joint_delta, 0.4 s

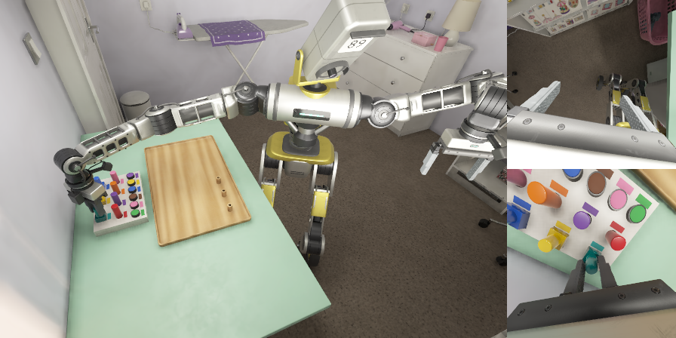R joints 65 67 -56 39 -105 90 -16, 411 -653 73, 0 0 -100, 25 97 0, 25. L joints 20 110 6 120 120 -102 31, 282 373 297, 0 0 -100, 0 -100 0, 110. Torso joints 338. Base. Camera 899 -81 781, -74 -9 -67, -15 99 3

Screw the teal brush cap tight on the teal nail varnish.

R505505500508497505503510 L501500499500500500500500 B500500500
